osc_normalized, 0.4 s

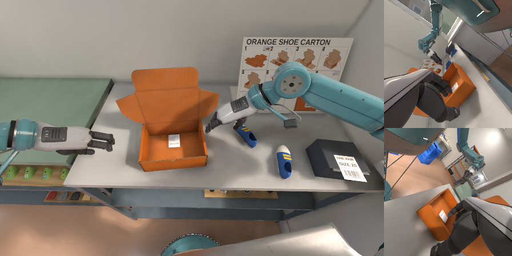R 437 -159 936, 23 7 -97, -1 100 7, 54, tips 15 0 124, 15 94 126, 6 44 74. L 415 200 951, 28 -17 -94, -1 98 -18, 37, tips 15 -21 124, 21 -72 125, 5 -73 125. Base. Head -10 52. Camera 151 -13 1331, 61 -11 -79, -17 -99 0

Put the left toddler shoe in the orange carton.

[0.190, -0.482, -0.047, 0.170, 0.157, 0.201, -0.12, 0.000, 0.000, 0.000, 0.000, 0.000, 0.000, 0.000, 0.000, 0.000, 0.000, 0.000, 0.000, 0.000, 0.000, 0.000, 0.24, 0.000, 0.000, 0.000, 0.000, 0.000, 0.000, 0.000, 0.000, 0.000, 0.000, 0.000, 0.000, 0.000, 0.000]
